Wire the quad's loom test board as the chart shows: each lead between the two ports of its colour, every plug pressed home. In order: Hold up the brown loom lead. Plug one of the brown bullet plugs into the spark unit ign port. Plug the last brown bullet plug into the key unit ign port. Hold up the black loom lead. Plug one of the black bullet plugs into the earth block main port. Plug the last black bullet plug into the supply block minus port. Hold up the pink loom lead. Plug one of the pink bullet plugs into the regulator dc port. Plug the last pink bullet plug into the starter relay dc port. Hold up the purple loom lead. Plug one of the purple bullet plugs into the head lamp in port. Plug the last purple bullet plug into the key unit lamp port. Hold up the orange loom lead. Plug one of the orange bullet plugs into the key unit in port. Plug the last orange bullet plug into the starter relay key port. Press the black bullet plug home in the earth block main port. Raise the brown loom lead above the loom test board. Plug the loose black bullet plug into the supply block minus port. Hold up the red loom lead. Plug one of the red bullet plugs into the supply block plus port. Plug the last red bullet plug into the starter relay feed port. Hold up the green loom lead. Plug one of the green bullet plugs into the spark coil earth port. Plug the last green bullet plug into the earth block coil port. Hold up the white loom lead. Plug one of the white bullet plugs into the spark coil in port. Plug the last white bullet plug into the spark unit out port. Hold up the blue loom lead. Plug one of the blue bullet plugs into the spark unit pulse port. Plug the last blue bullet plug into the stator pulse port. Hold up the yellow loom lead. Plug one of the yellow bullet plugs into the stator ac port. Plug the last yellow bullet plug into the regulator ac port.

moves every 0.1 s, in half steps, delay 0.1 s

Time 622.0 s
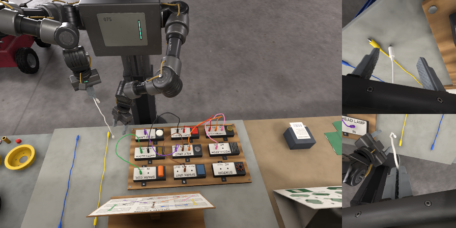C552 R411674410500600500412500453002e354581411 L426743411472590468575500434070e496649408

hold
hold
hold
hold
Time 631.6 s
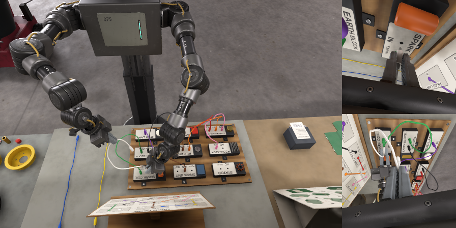C552 R442685359536593512468500595002e378610399 L470741350452587492515499401010e524647408

L502522500
L500520500
L500524500498500500500
L500526500
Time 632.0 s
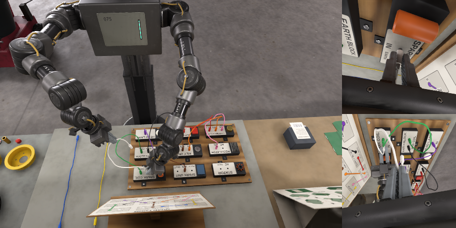C552 R442684359536593512468500595002e378610399 L471743350453588492515499401010e521649408

L500526500
hold
hold
hold
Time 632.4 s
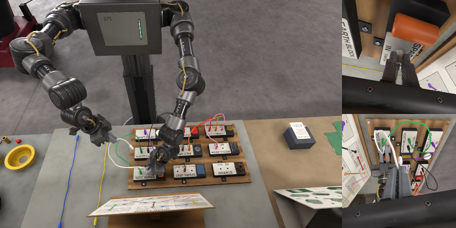C552 R442684360536593512468500595002e378610399 L471744350452587492514499401010e521650408

hold
L500522500
L500526500
hold
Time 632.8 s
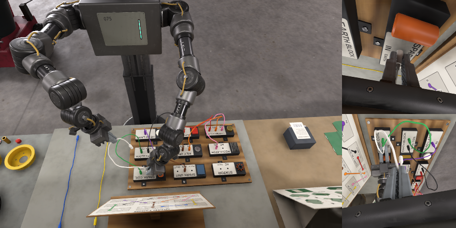C552 R442684360536593512468500595002e378610399 L471744350452587492514499401010e520651409

hold
hold
hold
L500518500
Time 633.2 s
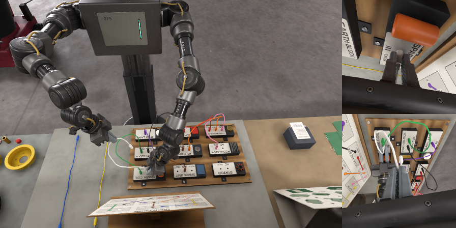C552 R442684360536593512468500595002e378610399 L471744350452587492514499401010e520651409

L500510500
L500502500
L500496500
L498494500
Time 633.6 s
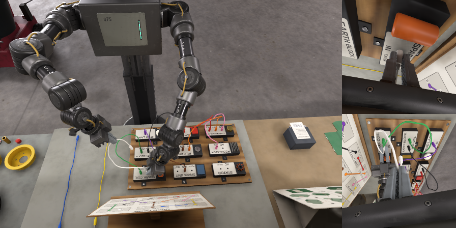C552 R442685359536593512468500595002e378610399 L471744350453588493514500401010e521650408

hold
hold
hold
hold
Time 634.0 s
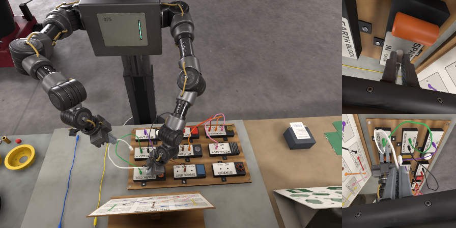C552 R442685359535593512468500595002e378610399 L471744350453588493515499401010e521649408

L500494500
hold
hold
hold
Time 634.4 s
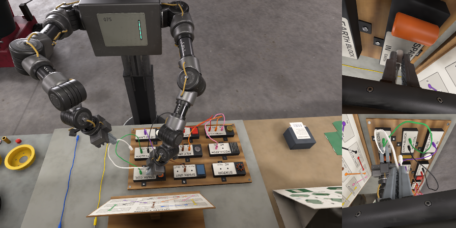C552 R442685359536593512468500595002e378610399 L471744350453588493514500401010e521649408

hold
hold
hold
hold
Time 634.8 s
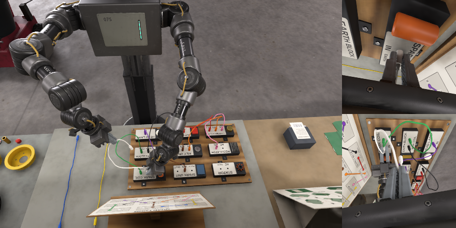C552 R442685359536593512468500595002e378610399 L471744350453588493514500401010e521649408

hold
hold
hold
hold
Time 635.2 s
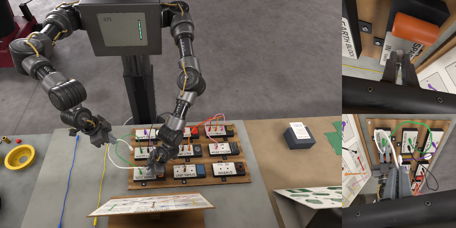C552 R442685359536593512468500595002e378610399 L471744350453588493514500401010e521649408

hold
hold
hold
hold
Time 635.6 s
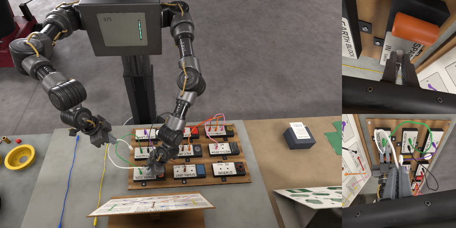C552 R442685359536593512468500595002e378610399 L471744350453588493514500401010e521649408

hold
hold
hold
hold
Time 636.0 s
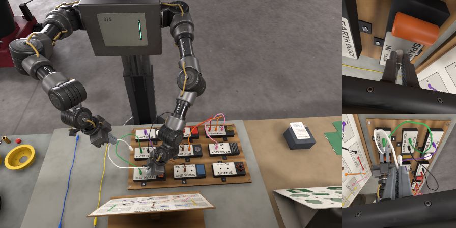C552 R442685359536593512468500595002e378610399 L471744350453588493514500401010e521649408

L500496500500500502513
L500500500
hold
L502500504
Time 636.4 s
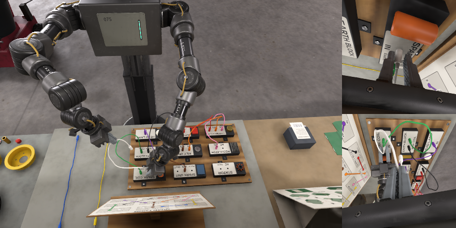C552 R442685359536593512468500595002e378610399 L471744350452588493514500401023e521650408

L511484505
R502500498500502500500 L520462502
R507494491500506496500 L532436499
R517486484499510492500 L534416497500500500540
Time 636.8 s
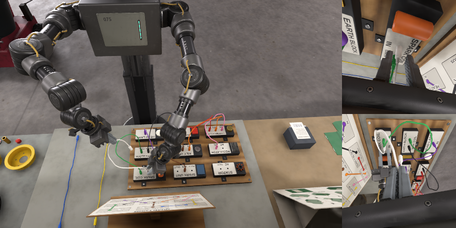C552 R443684358537592511470500595002e378610399 L474737350452588493515500401023e527644408

R522480476501516488500 L533392487500500500540
R527478469501518486500 L528378479500502500540
R527478465501520486500 L527368471500502500529e518410496
R529478465501520486500 L525370471502500498500e504406498
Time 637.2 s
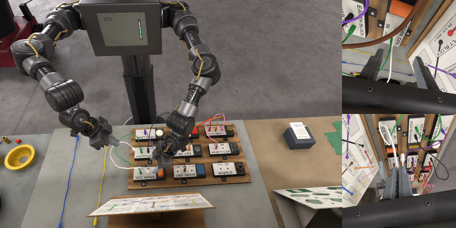C552 R448680352546589507482502598002e379612398 L481713346453588492514499401069e535628408

R529478465500518484500 L516380476505500485500
R529478467502518484500 L502398484506500475500
R527476467502518484500 L491426491505500473500
R523478468502518484500 L490460497504500480500
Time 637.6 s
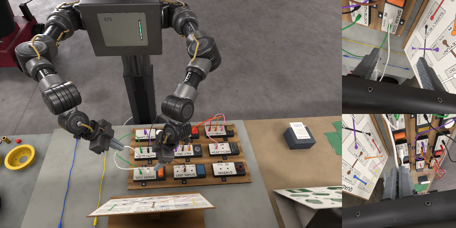C552 R454676345556583502495501600002e382614398 L482692342464593495515500401070e526611406

R521482472503514488500 L494484499503500488500
R518488480503510492500
R513492491502506496500
hold
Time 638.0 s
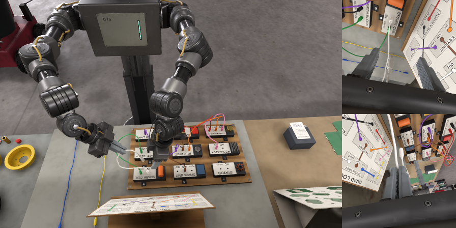C552 R457673341561579499503499600002e385614398 L482690342469595496515500401070e521609406

R500498500498500498500
R496500500
hold
hold
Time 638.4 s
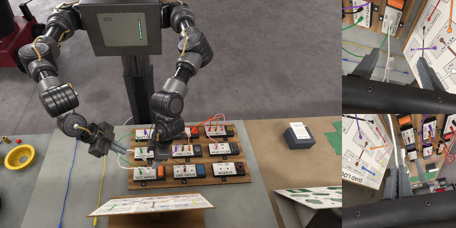C552 R457673341562579498503500600002e384615398 L481690342469595496515500401070e521609406

hold
L502500502
hold
hold
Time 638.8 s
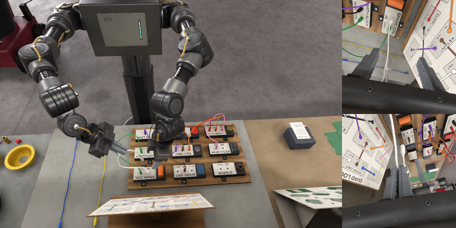C552 R457673341562579498503500600002e384615398 L482690342469595496515500401070e521609406

hold
hold
hold
hold
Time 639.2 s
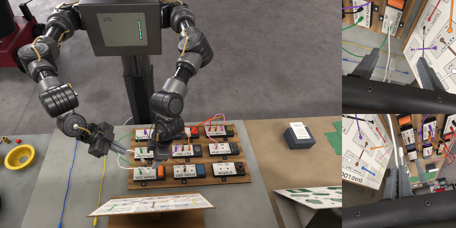C552 R457673341562579498503500600002e384615398 L482690342469595496515500401070e521609406

hold
hold
hold
hold
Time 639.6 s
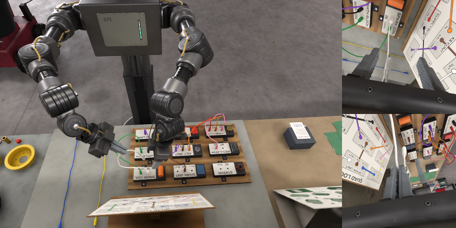C552 R457673341562579498503500600002e384615398 L482690342469595496515500401070e521609406

hold
hold
hold
hold
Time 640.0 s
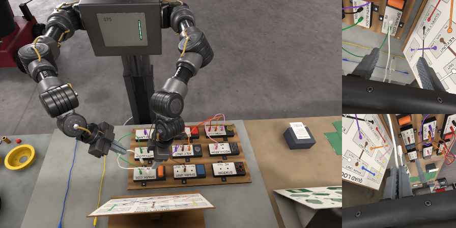C552 R457673341562579498503500600002e384615398 L482690342469595496515500401070e521609406

hold
hold
hold
hold
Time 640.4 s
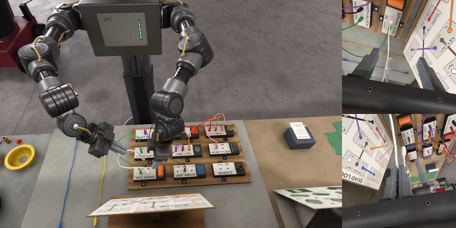C552 R457673341562579498503500600002e384615398 L482690342469595496515500401070e521609406

hold
hold
hold
hold
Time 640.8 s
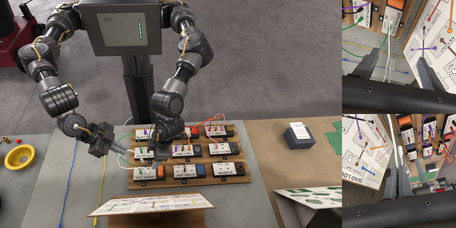C552 R457673341562579498503500600002e384615398 L482690342469595496515500401070e521609406

hold
hold
hold
hold
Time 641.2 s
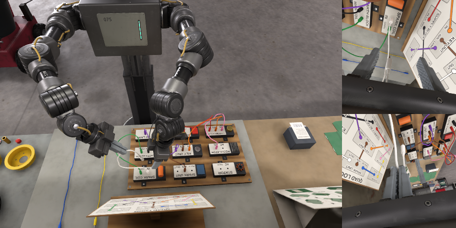C552 R457673341562579498503500600002e384615398 L482690342469595496515500401070e521609406

hold
hold
hold
hold
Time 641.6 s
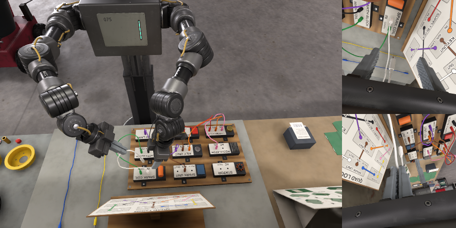C552 R457673341562579498503500600002e384615398 L482690342469595496515500401070e521609406

hold
hold
hold
hold
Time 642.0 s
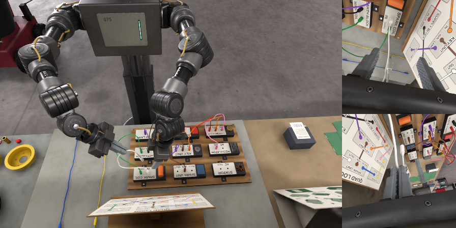C552 R457673341562579498503500600002e384615398 L482690342469595496515500401070e521609406

hold
hold
hold
hold
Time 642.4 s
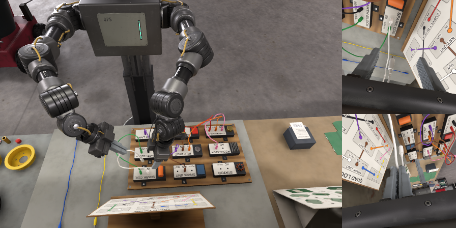C552 R457673341562579498503500600002e384615398 L482690342469595496515500401070e521609406

hold
hold
hold
hold
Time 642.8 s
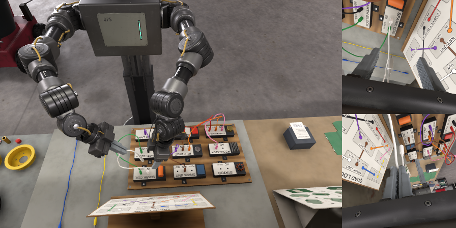C552 R457673341562579498503500600002e384615398 L482690342469595496515500401070e521609406

hold
hold
L493500513
L488500525
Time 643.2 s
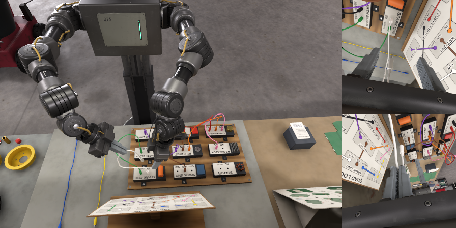C552 R457673341562579498503500600002e384615398 L481690343469595496515500401070e522608406

L492498521
hold
hold
hold
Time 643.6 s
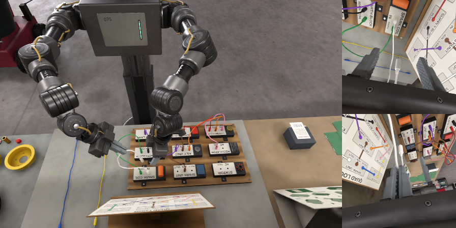C552 R457673341562579498503500600003e384615398 L480690346469595496515500401070e525608407

hold
hold
hold
hold
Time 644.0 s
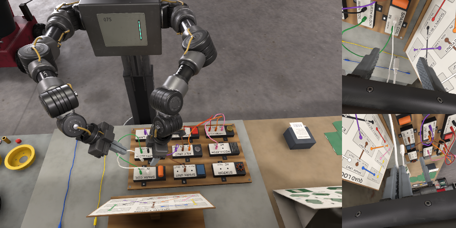C552 R457673341562579498503500600003e384615398 L480690346469595496515500401070e525608407

hold
hold
hold
hold
